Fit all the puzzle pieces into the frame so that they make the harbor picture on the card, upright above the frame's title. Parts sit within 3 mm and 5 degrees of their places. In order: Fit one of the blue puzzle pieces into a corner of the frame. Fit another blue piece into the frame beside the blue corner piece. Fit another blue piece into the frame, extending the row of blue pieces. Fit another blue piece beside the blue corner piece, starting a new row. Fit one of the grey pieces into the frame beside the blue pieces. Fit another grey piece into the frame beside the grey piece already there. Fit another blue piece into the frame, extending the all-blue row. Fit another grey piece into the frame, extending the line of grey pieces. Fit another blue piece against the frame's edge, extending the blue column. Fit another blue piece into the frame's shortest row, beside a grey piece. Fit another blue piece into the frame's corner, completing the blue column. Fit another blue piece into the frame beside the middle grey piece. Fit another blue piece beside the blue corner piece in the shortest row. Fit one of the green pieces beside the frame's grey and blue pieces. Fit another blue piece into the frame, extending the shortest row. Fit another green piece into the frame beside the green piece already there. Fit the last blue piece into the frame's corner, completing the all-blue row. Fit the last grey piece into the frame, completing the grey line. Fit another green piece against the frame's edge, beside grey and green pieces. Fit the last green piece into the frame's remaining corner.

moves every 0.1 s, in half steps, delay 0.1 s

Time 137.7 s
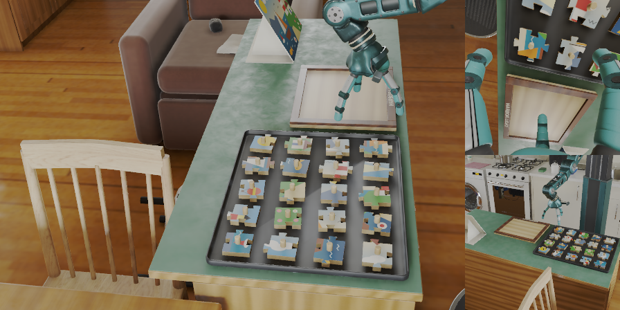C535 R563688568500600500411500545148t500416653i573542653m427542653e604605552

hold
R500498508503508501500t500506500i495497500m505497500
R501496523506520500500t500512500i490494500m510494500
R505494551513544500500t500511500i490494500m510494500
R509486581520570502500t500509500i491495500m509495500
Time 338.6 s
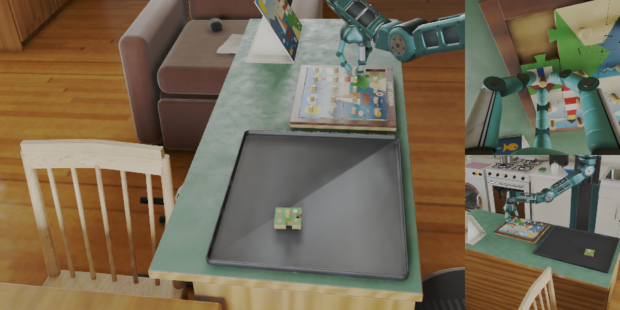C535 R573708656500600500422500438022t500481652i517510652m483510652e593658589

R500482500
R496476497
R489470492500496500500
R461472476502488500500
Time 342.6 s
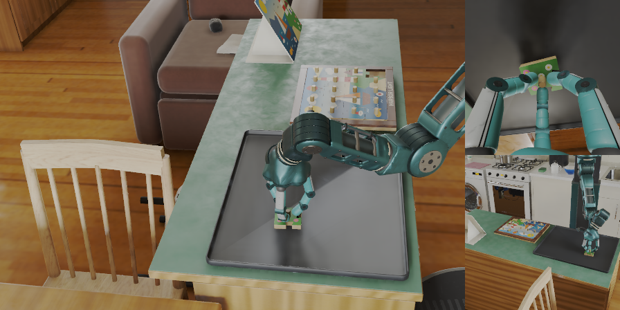C535 R510710500500600500561500421014t500484652i514508652m487508652e578680506

Rt500501499i498499499m502499499
Rt500505498i494497497m506497497
Rt500508496i490494494m509495494
Rm510494495
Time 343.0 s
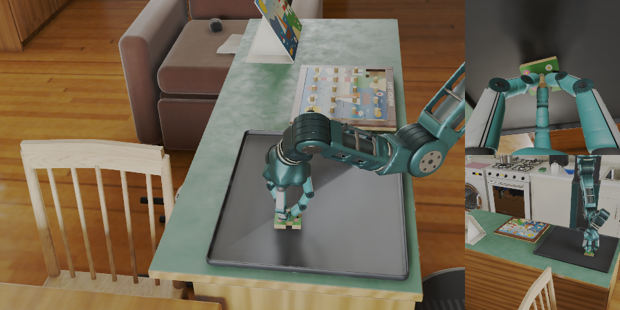C535 R510710500500600500561500421008t500487652i511506652m490506652e578680506

R500498500m509495495
R500484500
R500468502
R498456510500502500500
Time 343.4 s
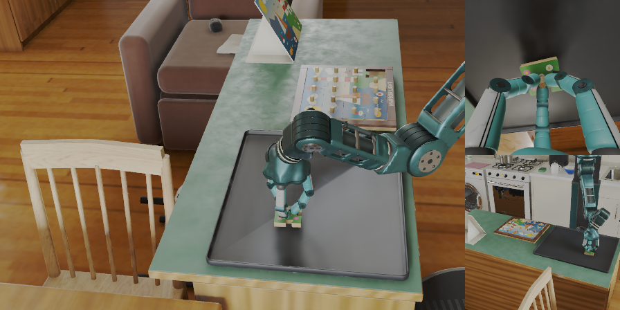C535 R510708500500600500561500421007t500488651i511506651m490506651e578680505

R494452523500506500500
R488462563500518500500
R481480604500528500500
R483494633500534502500
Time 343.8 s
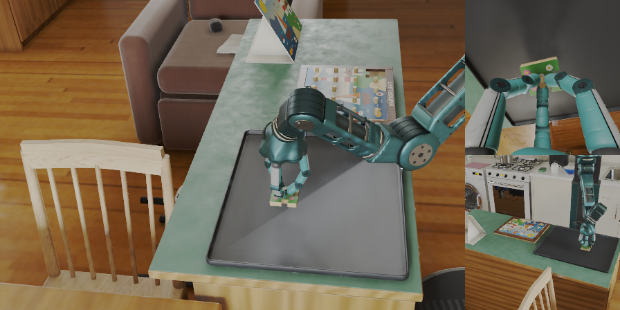C535 R509700509499600500554500416007t500488651i511506651m490506651e574677507

R489498644500538502500
R498500648500538502500
R505500647500538502500
R515500646502538502500
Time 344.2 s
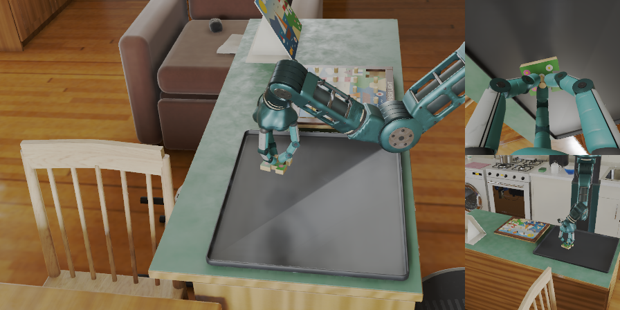C535 R507700540498600499529500404007t500488651i511506651m490506651e570675522

R523498646502538500500
R532498643502538500500
R540500640502538500500
R551500638502538500500
